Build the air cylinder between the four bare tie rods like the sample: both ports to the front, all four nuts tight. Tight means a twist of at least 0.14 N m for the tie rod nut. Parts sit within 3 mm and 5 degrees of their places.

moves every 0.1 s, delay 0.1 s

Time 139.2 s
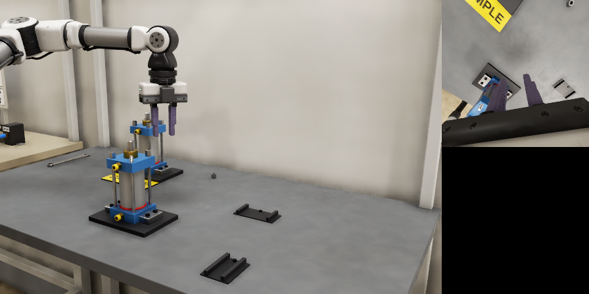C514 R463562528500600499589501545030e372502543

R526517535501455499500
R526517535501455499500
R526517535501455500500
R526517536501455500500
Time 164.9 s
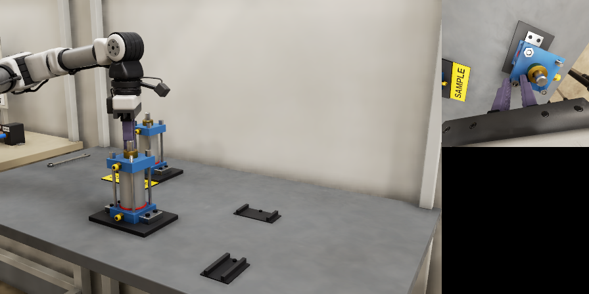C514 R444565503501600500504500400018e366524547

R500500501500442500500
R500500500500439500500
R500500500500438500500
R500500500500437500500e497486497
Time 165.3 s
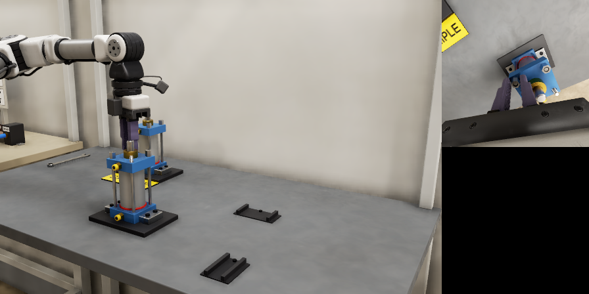C514 R444566503501600500574500433018e364513546

R500500500500437500500
R500500500500438500500
R500499500500438500500
R500500500500438500500
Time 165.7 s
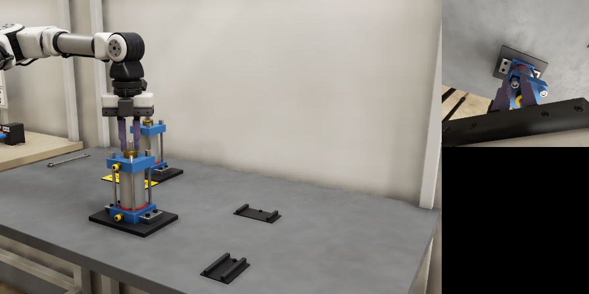C514 R444565503500600500599500514018e363506544

R500500500500437500500e498490497
R500500500500438499500e499505502
R500500500500438499500e499506502
R500500500500438500500e500500500
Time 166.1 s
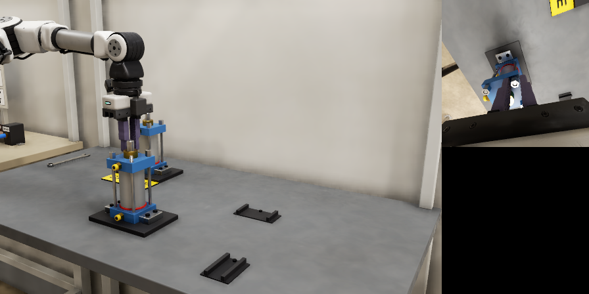C514 R444565503501600500553499585018e362502543

R500500500499437500500e500499499
R500500499500438500500e500497499
R500500500500438500500e500503501
R500500500500438500500
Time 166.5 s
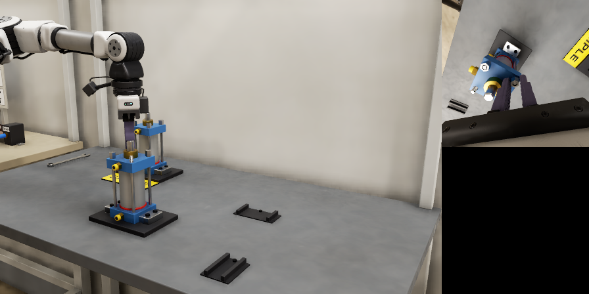C514 R444565503501600500469500595018e362502543

R501500500500437500500e500504502
R500500500500437500500e500500500
R500500500500438500500e500503501
R500500500500438500500e500499500
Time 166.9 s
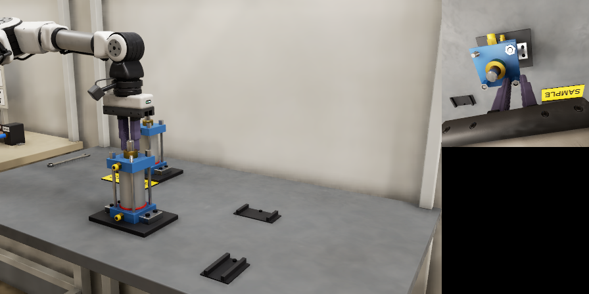C514 R444566503501600500407501537018e362503543

R500500500500438500500
R500500500500439500482
R500500500500457500500
R500500500500480500500
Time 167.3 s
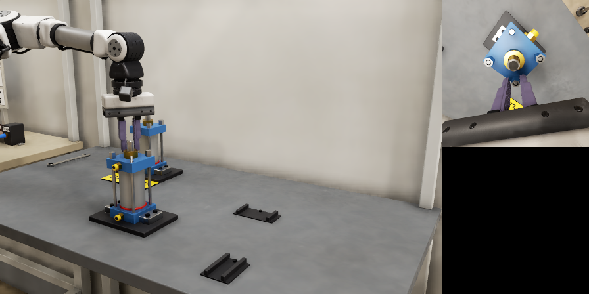C514 R444565503501600500411501455018e362499542

hold
hold
hold
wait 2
R501500501500525500500e501513505
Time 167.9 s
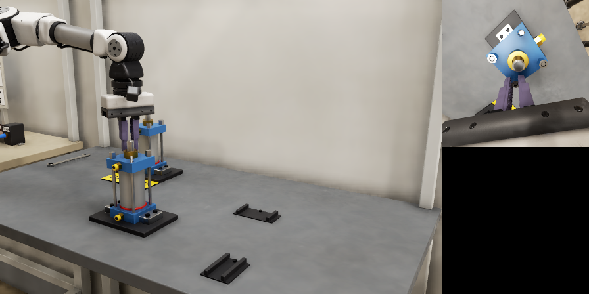C514 R444566503501600500415500447012e362496541

R501500501500549500500
R501500501500562499500
R501500501500563499500
R501500501500563499500
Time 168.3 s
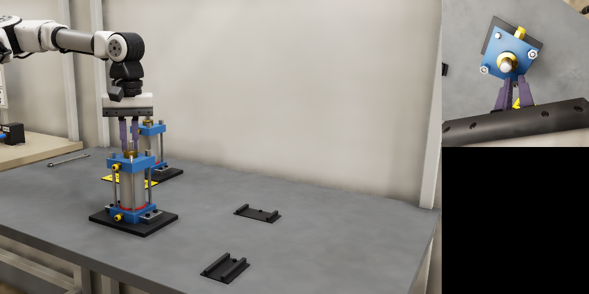C514 R444566503500600500400500498012e362503543

R501500501500563499500e503523506
R501500501500563499500
R501500501500563499500
R501500501500563499500
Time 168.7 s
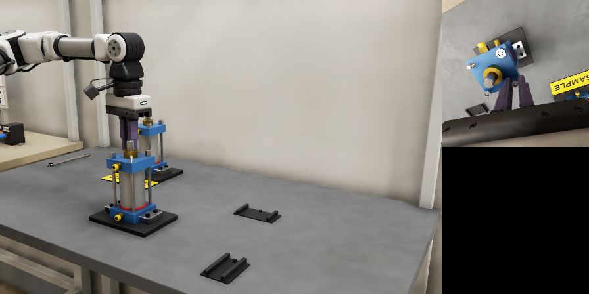C514 R444566503500600500434500575012e363511546

R501500501500563499500e505521503
R501500501500563499500
R501500501500563499500
R501500501500564499500e501504500
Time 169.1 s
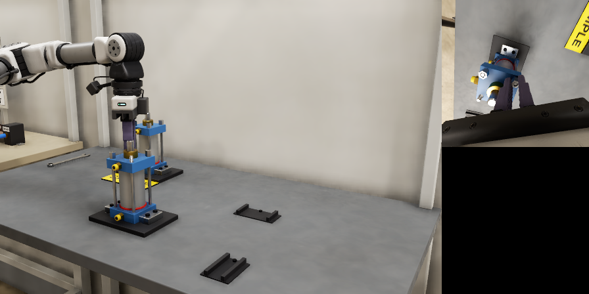C514 R444566503500600500515500599012e365519547

R501500501500564500500e499497500
R501500501500563500500
R501500501500563500500e501501500
R501500501500563499500e499496499
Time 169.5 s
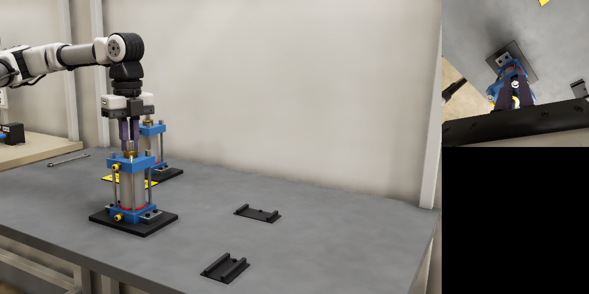C514 R444566503500600500585500552012e365520547

R501500501500563499500
R501500501500563500500
R501500501500563500500e500499500
R501500501500563500500
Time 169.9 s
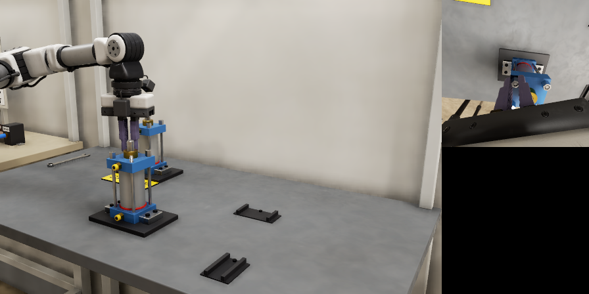C514 R444566503500600500595500468012e365521547

R501500501500563499500e500502500
R501500501500563499500e497496500
R501500501500559499500
R501500501501539499500
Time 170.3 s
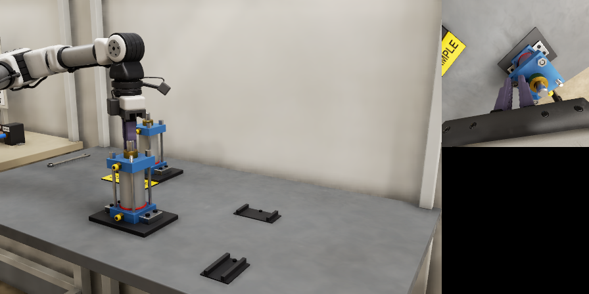C514 R444566503500600499536499407012e365520547

hold
hold
R501500501500500500500
hold
hold
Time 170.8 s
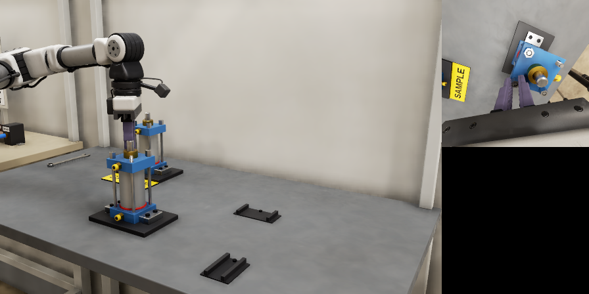C514 R444566503500600500502500400012e365521547

R500500500
hold
hold
hold
R500500500500500500515
R500500500500500500506
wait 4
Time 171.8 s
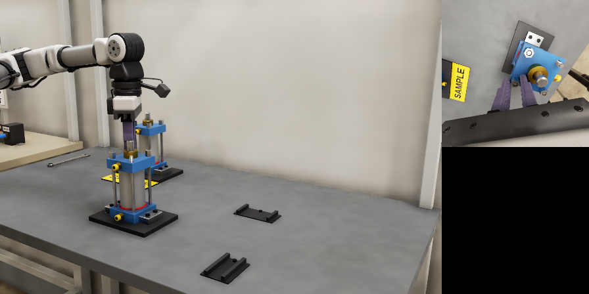C514 R444566503500600500503500400018e365521547

R500500500500491500500
R500500501500469500500
R500500501500448500500
R500499500500439500500
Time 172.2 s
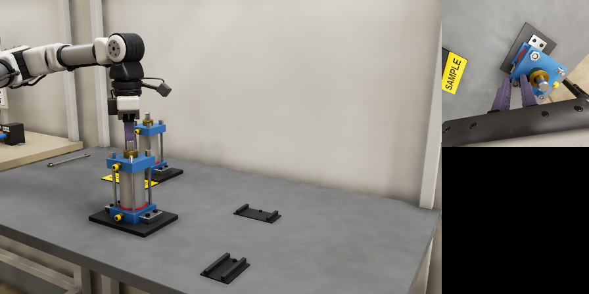C514 R444566503500600500529500404018e365520547

R501499499500438500500
R500500500500438500500
R500500501500438500500
R500500500500438500500
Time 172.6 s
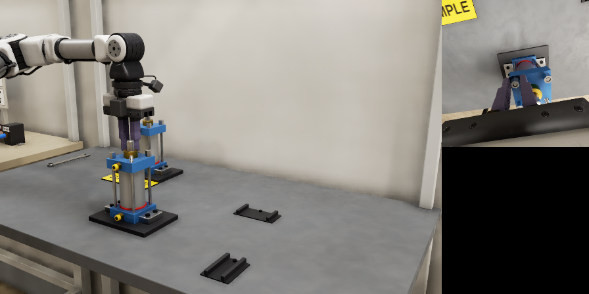C514 R444566503501600500592499461018e364512546

R500500500500437500500
R500500500500437500500
R500500500500438500500
R500500500500438500500e499495499
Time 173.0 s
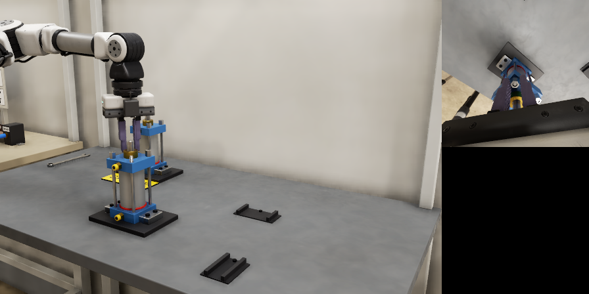C514 R444566503501600500589499546018e362504544

R500499500499438500500
R500500500499438499500e499505501
R500500500500437500500e499501500
R500500499500437500500e501502500
